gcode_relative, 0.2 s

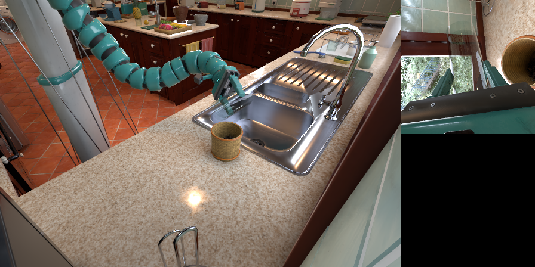R 689 -530 1087, 20 -96 -22, -33 14 -93, 65. Camera 562 -1084 1397, 3 79 -61, 100 -5 -1

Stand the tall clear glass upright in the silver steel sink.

G91 G1 X20.0 Y13.6 Z0.8 A6.1 B-5.2 C0.4 S53.6
